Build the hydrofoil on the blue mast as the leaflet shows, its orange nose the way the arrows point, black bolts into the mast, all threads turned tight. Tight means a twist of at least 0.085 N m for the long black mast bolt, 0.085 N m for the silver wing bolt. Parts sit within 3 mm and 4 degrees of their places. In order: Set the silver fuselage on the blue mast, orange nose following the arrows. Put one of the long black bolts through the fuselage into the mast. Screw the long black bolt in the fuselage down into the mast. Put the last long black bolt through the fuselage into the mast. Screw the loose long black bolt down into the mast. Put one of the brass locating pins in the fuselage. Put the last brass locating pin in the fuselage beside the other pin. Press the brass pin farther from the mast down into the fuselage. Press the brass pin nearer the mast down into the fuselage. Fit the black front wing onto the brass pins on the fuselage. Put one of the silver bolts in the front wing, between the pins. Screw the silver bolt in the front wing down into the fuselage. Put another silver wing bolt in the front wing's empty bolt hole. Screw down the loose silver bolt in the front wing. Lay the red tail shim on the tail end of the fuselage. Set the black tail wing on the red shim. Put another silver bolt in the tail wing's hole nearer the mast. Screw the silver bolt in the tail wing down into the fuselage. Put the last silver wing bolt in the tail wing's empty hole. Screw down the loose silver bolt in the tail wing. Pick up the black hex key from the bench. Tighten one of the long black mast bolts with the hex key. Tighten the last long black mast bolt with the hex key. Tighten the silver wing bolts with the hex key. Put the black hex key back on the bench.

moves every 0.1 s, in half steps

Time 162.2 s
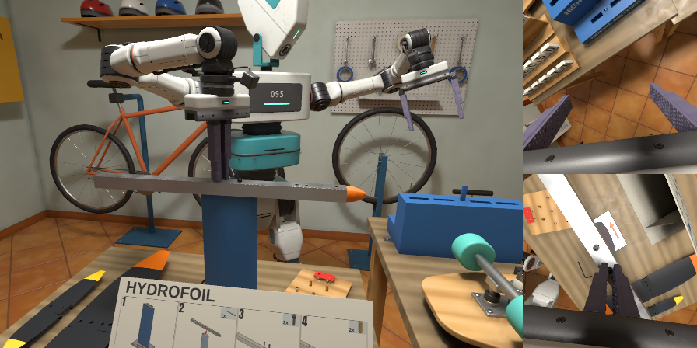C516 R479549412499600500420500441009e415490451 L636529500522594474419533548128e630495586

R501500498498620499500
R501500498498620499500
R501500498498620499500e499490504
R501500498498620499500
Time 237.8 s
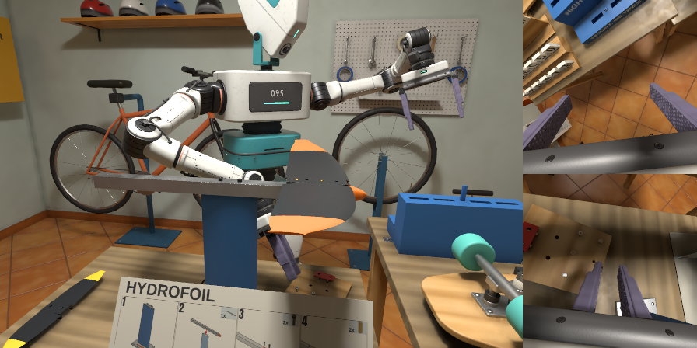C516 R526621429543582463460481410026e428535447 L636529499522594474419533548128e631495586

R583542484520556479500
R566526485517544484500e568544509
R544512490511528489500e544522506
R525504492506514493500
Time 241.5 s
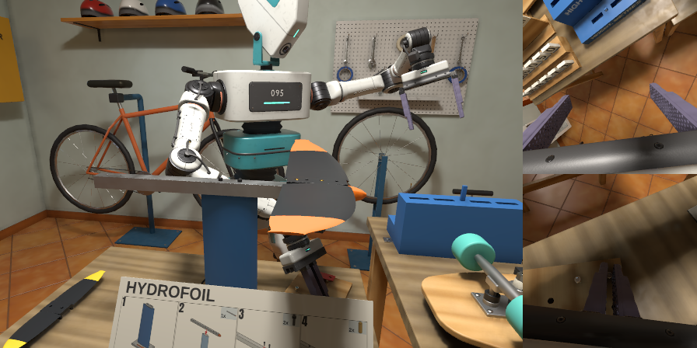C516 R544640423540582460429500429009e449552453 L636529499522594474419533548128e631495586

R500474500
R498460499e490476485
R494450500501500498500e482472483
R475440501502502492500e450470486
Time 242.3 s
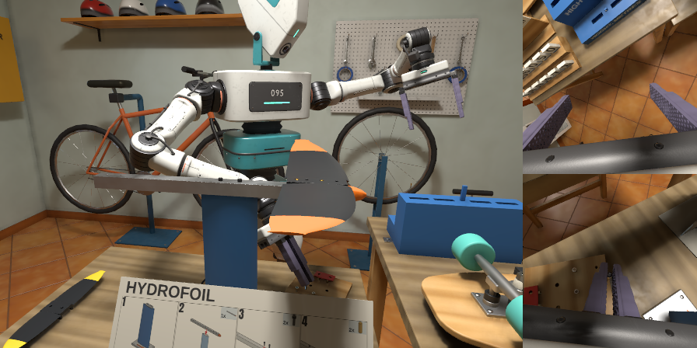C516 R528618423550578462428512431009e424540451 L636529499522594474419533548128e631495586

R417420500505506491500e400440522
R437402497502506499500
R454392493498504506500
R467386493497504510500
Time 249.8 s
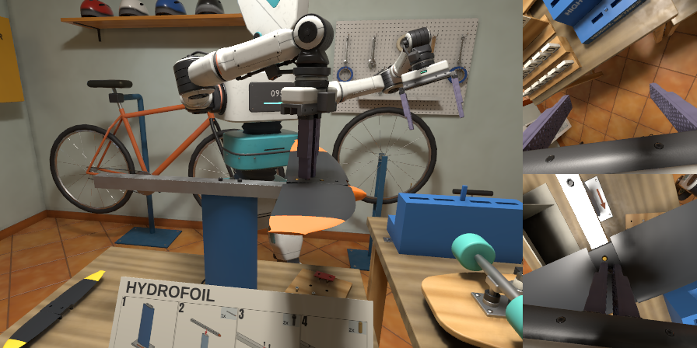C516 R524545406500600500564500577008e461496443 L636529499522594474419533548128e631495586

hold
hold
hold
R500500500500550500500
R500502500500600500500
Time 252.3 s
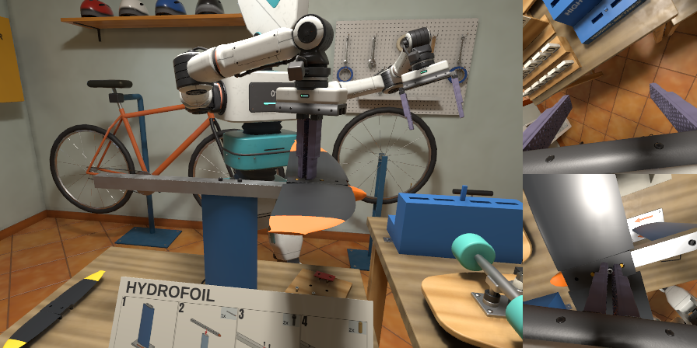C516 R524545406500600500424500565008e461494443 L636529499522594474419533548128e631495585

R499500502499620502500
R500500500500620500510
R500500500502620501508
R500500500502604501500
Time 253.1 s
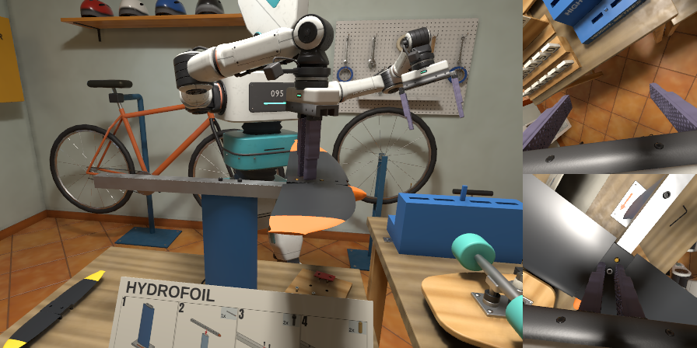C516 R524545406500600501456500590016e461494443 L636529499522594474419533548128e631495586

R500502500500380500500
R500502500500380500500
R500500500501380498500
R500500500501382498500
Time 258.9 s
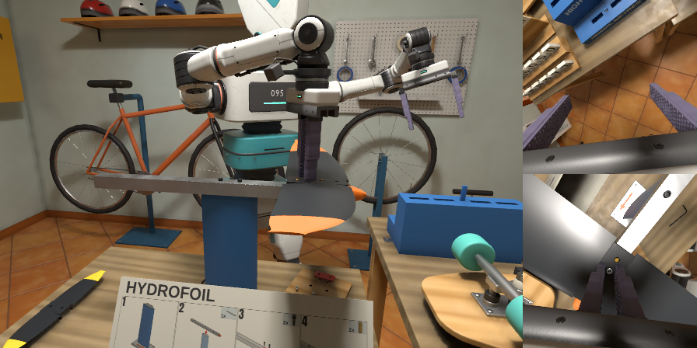C516 R524546406500600501456499590016e461493444 L636529499522594474419533548128e631495586

R500500500501380498500
R500500500501380498500
R500500500498380499500
R500500500498380499500
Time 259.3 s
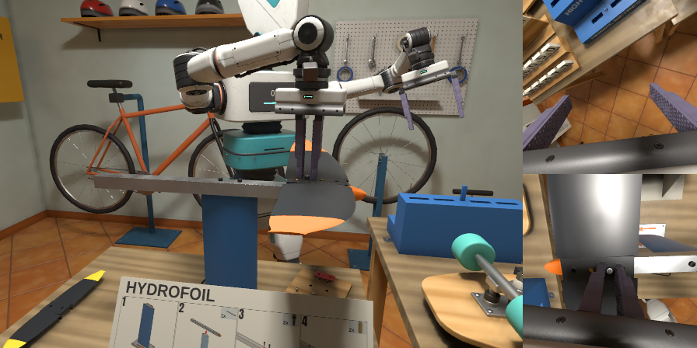C516 R524546406500600500402500522016e461494443 L636529499522594474419533548128e631495586

R500500500500380500500
R500500500500380500500
R500500500501380498500
R500500500501382498500
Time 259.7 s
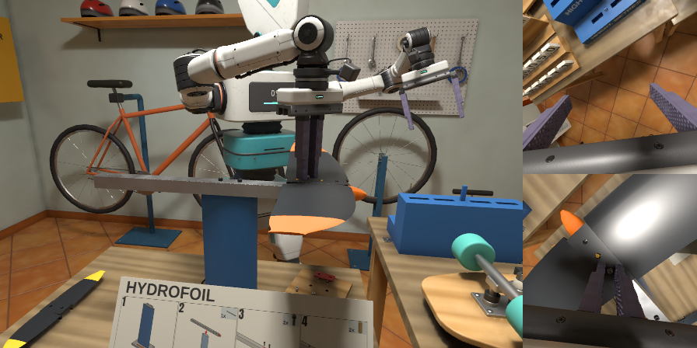C516 R524546406500600501422501437016e461495443 L636529499522594474419533548128e631495586

R500500500500382500500
R500500500498380499500
R500500500499380498500
R500500500500380500500
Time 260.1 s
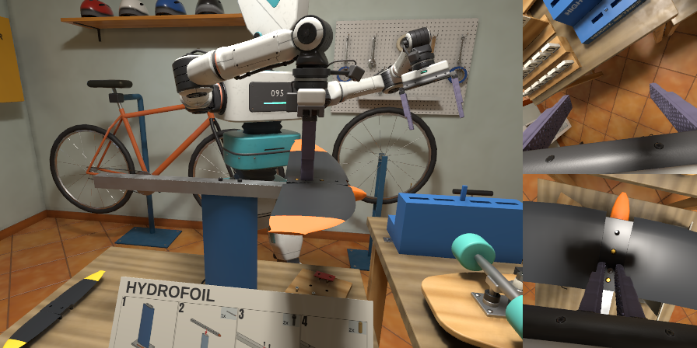C516 R524546406501600500500500400016e461496443 L636529499522594474419533548128e631495586

R500500500500380500500
R502500501500380500500
R500500500500380500500
R500500500500380500500
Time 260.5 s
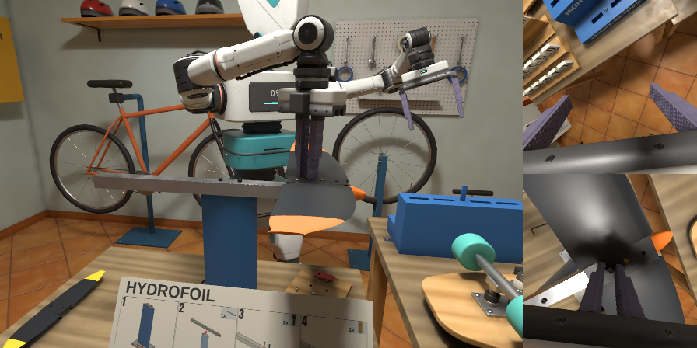C516 R524546406500600500578500438016e461496443 L636529499522594474419533548128e631495586

R500500500500380500500
R500500500500382500500
R500500500500382500500
R500500500500380500484
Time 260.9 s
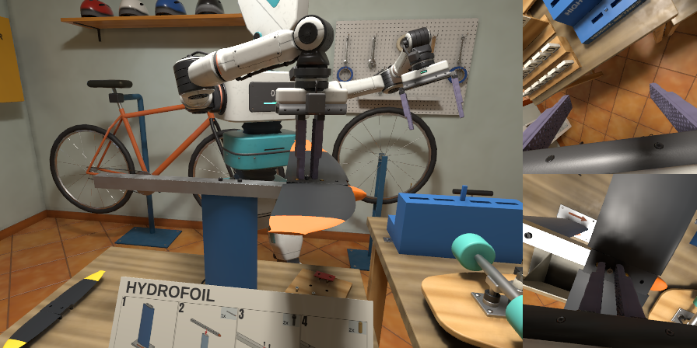C516 R524546406500600500598500522016e461496443 L636529499522594474419533548128e631495586

R500500500500380500500
R498500499500388500500
R498500499500430500500
R500500500500474500500
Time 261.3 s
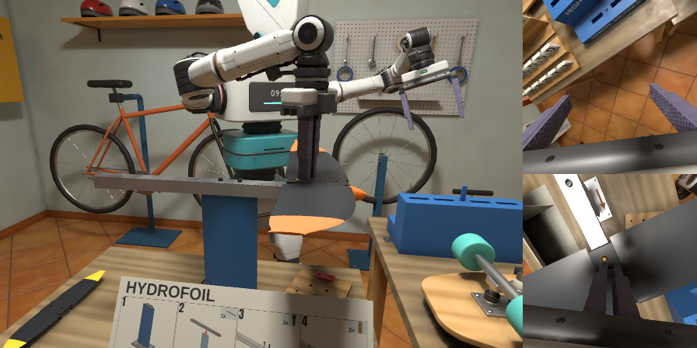C516 R524546406500600501564499576009e461497443 L636529499522594474419533548128e631495586

hold
hold
hold
hold
R500500500500550500500
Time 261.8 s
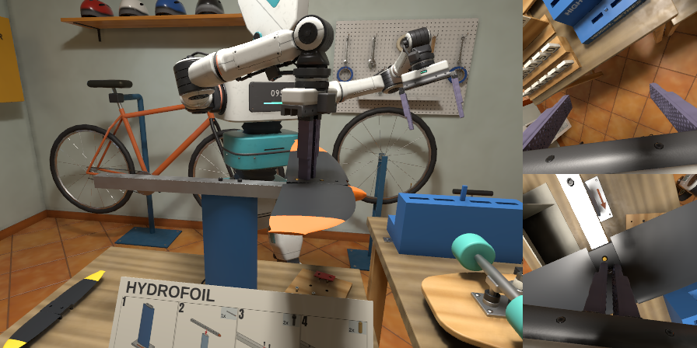C516 R524546406500600500567500574009e461497443 L636529499522594474419533548128e631495586

R500500500500600500500
R500500500500618500500
R500500500500620500500
R500500500500620500500
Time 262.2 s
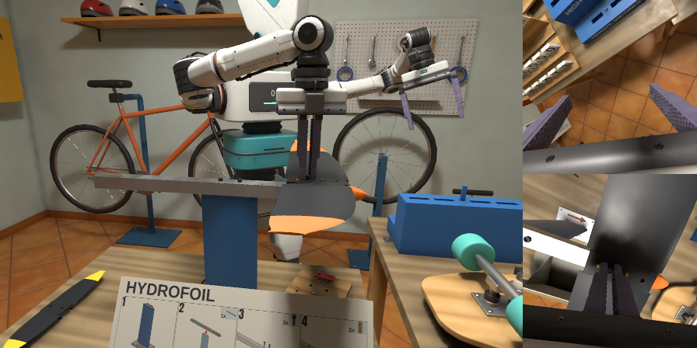C516 R524546406500600500600500495009e461497443 L636529499522594474419533548128e631495586

R500500500502620501500
R498500499502620501500e499492502
R498500499500620500500
R498500499499620502500
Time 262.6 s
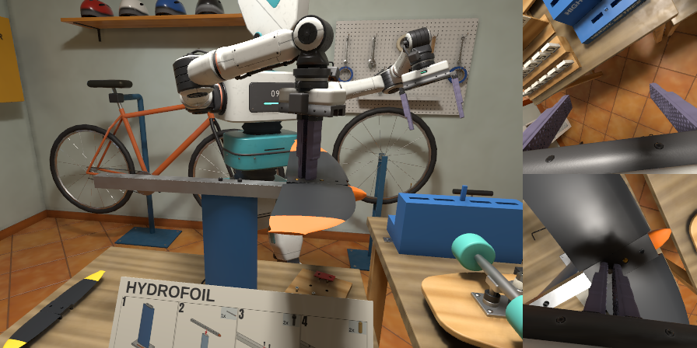C516 R524546406501600500558500419009e461496443 L636529499522594474419533548128e631496586

R498500499499618502500
R498500499500618500500
R498500499500620500500
R498500499502620501500
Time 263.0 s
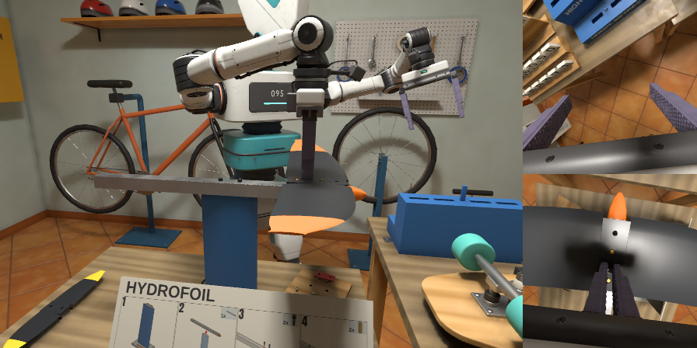C516 R524546406501600500474500404009e461495443 L636529499522594474419533548128e631495586

R498500499502620501500
R498500501499620502500
R498500501499620502500
R498500501501620502500
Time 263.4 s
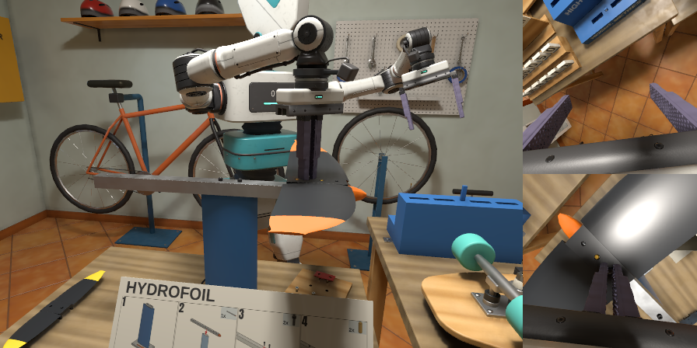C516 R524546406501600500408501461009e461495443 L636529499522594474419533548128e631495585

R499500502502620501500
R499500502502620501500
R499500502500618500500
R499500502499618502500
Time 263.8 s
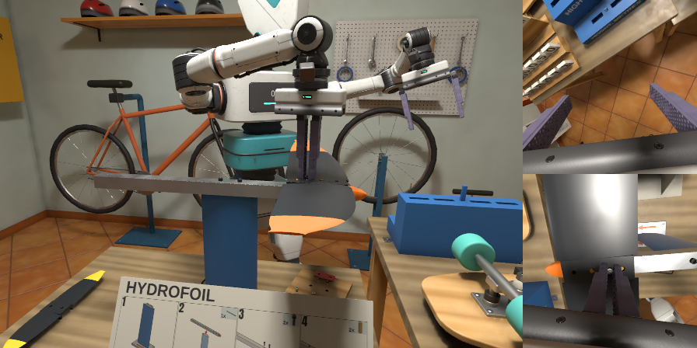C516 R524546406501600500412501547009e460494443 L636529499522594474419533548128e631495585

R499500502501620502500
R500500500502620501500
R500500500502620501510
R500500500500620500507e498492501
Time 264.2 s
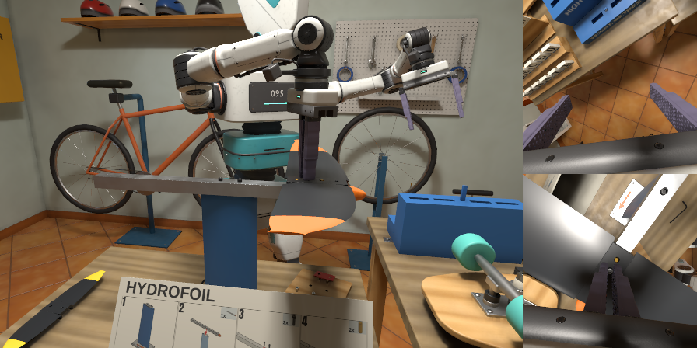C516 R524546406500600500482500598009e461494443 L636529499522594474419533548128e631495585

R500500500500604500500
R500500500500520500500
R500500500500430500500
R500500500500388500500
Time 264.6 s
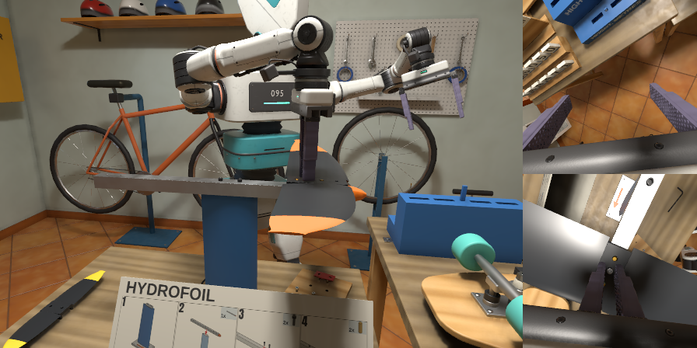C516 R524546406501600500477500597016e460493443 L636529499522594474419533548128e631495586

R500500500500380500500
R500500500500380500500
R500500500500380500500
R500500500500380500500
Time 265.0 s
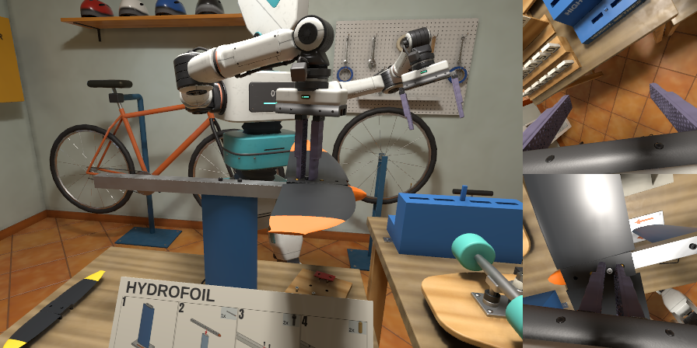C516 R524546406500600501410500543016e461494443 L636529499522594474419533548128e631495586

R500500500500380500500
R500500500499382498500
R500500500499382498500
R498500499500380500500
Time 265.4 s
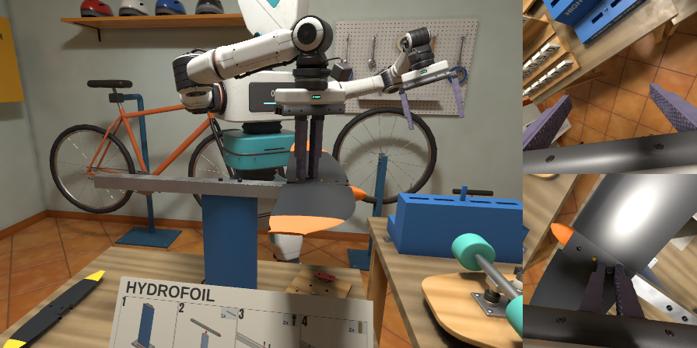C516 R524546406500600500410501457016e461495443 L636529499522594474419533548128e631495586

R500500500500380500500
R502500501500380500500
R500500500500380500500
R500500500501380498500
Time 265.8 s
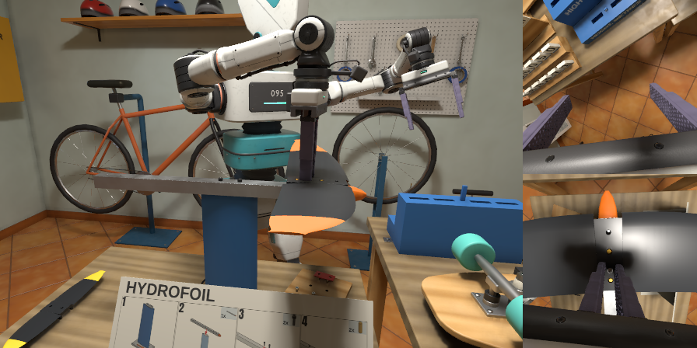C516 R524546406500600501478501402016e461495443 L636529499522594474419533548128e631495586

R500500500501380498500
R500500500498380499500
R500500500498380499500
R500500500500382500500
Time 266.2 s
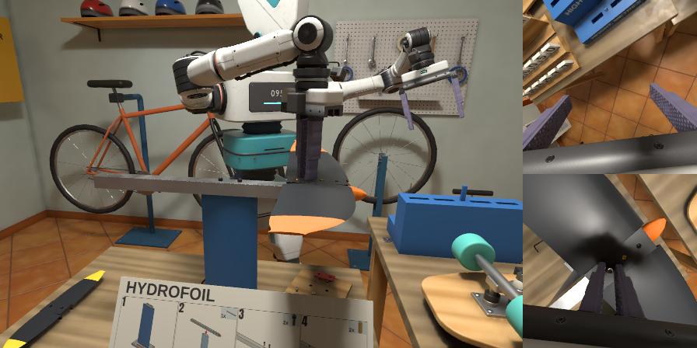C516 R524546406500600500563500422016e461496443 L636529499522594474419533548128e631495586

R500502500500382500500
R500502500500380500500
R500500500500380500500
R500498500500380500500
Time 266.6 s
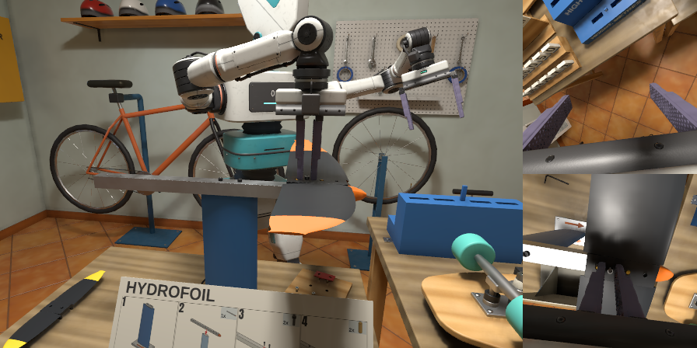C516 R524546406500600500600500500016e461497443 L636529499522594474419533548128e631495586

R500500500500380500484
R500500500500380500500
R500500500500388500500
R500500500500430500500
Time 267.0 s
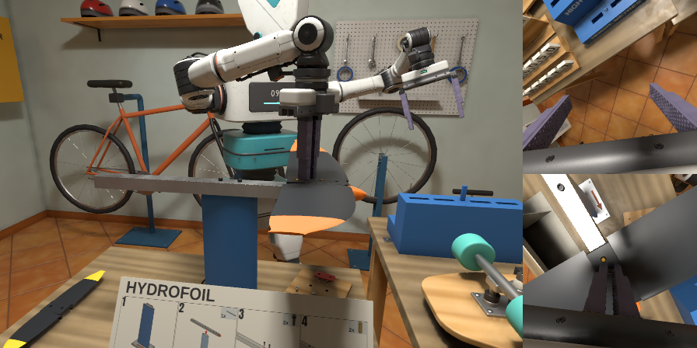C516 R524546406500600501568499574009e461497443 L636529499522594474419533548128e631495586

hold
hold
R500500500500500500500
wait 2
R500500500500550500500
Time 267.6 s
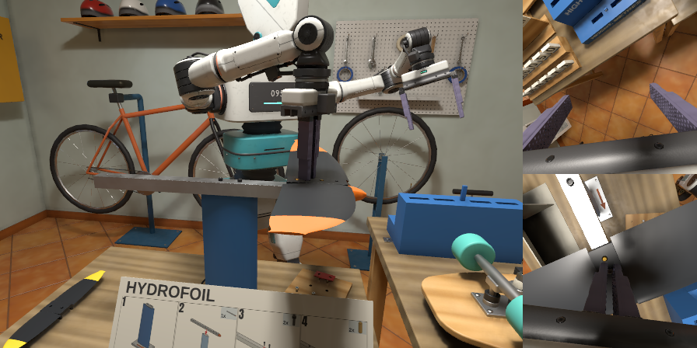C516 R524546406500600501568499574009e462497443 L636529499522594474419533548128e631495586

R500500500500600500500
R500500500500618500500
R500500500499618502500
R500500500499620502500
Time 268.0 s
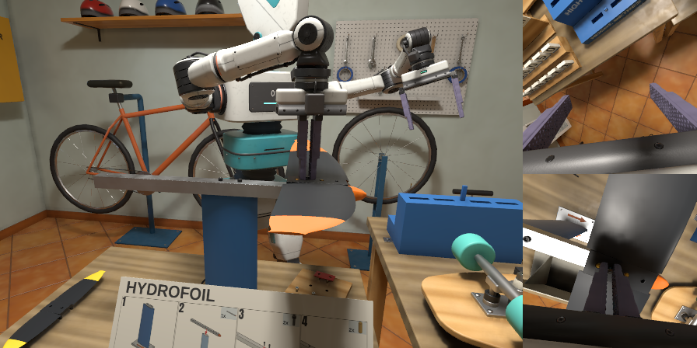C516 R524546406500600500600500495009e461497443 L636529499522594474419533548128e631495586

R500500500500620500500e500492500
R498500499500620500500
R498500499500620500500
R498500499500620500500
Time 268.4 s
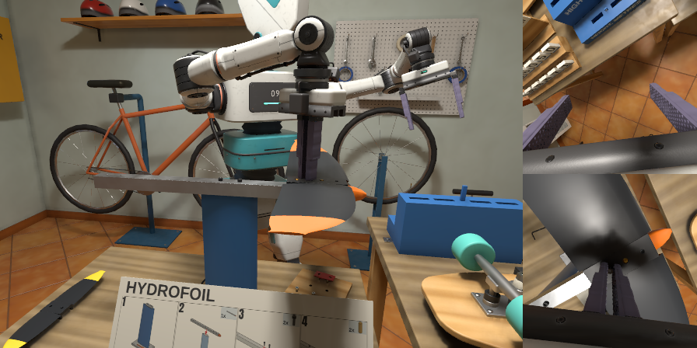C516 R524546406500600500559500419009e461496443 L636529499522594474419533548128e631495586

R498500499500620500500
R498500499500620500500
R498500499502618501500
R498500499502618501500
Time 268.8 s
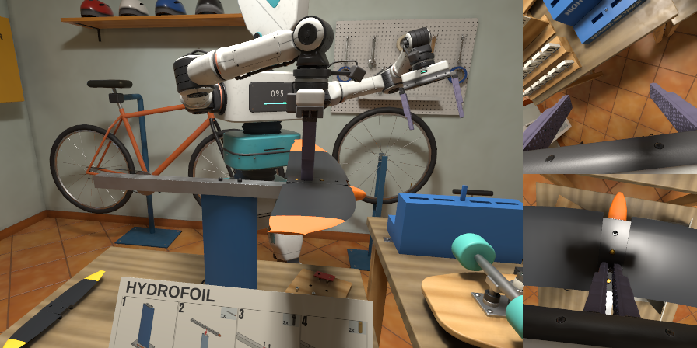C516 R524546406501600501474501403009e461496443 L636529499522594474419533548128e631495586

R498500499499620502500
R498500499499620502500
R498500499499620502500
R498500501500620500500
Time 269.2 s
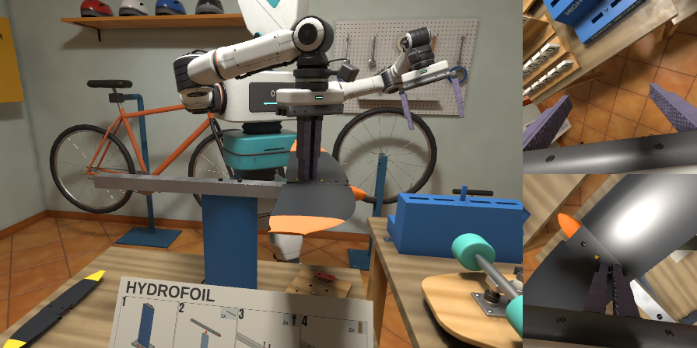C516 R524546406500600500408501460009e461495443 L636529499522594474419533548128e631495586

R499500502500620500500
R499500502501620502500
R499500502501620502500
R499500502502620501500
